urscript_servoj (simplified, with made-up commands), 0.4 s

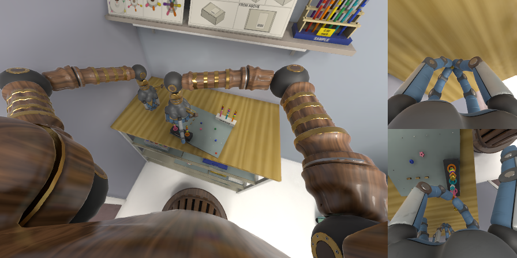R joints 4 87 -98 100 85 -83 -16, 527 184 990, -1 0 -100, -38 92 0, 6, tips 0 -12 163, 132 0 169, 0 13 164, -132 0 168. L joints 61 89 -111 93 87 -69 122, 684 440 900, 0 0 -100, -3 -100 0, 8, tips 0 13 177, 13 0 178, 0 -14 178, -14 0 178. Torso joints 385. Base. Camera 107 18 1616, 53 10 -84, 19 -98 0
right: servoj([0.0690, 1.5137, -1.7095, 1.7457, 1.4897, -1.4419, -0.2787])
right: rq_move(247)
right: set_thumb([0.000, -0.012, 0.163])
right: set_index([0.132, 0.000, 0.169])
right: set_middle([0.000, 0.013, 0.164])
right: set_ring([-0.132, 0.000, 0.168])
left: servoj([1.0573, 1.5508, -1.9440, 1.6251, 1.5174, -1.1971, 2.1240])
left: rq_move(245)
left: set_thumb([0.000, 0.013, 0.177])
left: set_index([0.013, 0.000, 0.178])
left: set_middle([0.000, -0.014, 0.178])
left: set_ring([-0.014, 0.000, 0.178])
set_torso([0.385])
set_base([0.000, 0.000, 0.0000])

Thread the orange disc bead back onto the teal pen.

right: servoj([0.0683, 1.4881, -1.7278, 1.7383, 1.4609, -1.4275, -0.2801])
right: rq_move(255)
right: set_thumb([0.000, -0.010, 0.161])
right: set_index([0.132, 0.000, 0.168])
right: set_middle([0.000, 0.009, 0.161])
right: set_ring([-0.131, 0.000, 0.169])
left: rq_move(255)
left: set_thumb([-0.001, 0.009, 0.175])
left: set_index([0.008, 0.001, 0.175])
left: set_middle([0.000, -0.009, 0.175])
left: set_ring([-0.010, 0.000, 0.176])
set_base([0.000, 0.000, -0.0002])
